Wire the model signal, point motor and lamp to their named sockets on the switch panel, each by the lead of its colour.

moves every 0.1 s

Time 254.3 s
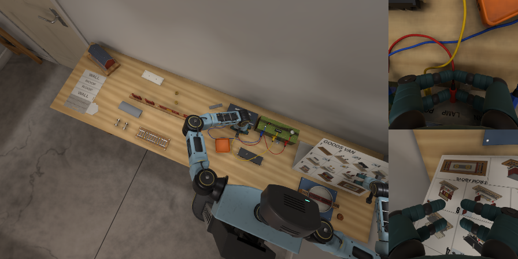C576 R731780252544588519415534541022t519481609i519519609m481519609r481482609e680719172 L574821333512599494409514539000t519506608i519494608m481489608r481510607e499741316

L499499503
L499500502
hold
hold
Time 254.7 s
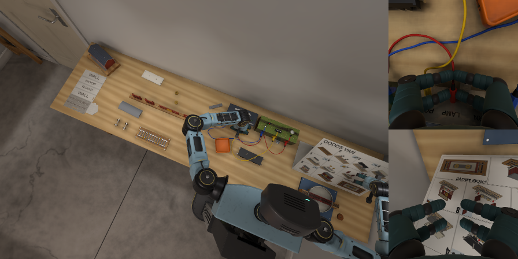C576 R731780252544588518415534541022t519481609i519519609m481519609r481482609e680719172 L574821333513599494409514539000t519506608i519494608m481489608r481510607e498741316

L499499502
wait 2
L498500501
L498500499
hold
L497499498
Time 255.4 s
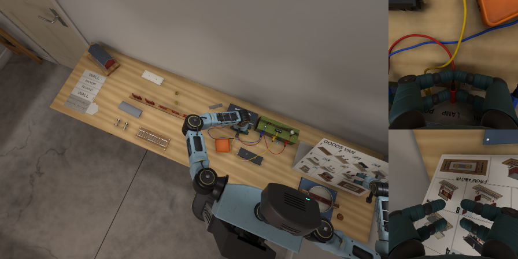C576 R731780252544588518415534541022t519481609i519519609m481519609r481482609e680719171 L574821333513599494409514538000t519506608i519494608m481489608r481510607e498741316

hold
hold
hold
L498500497
hold
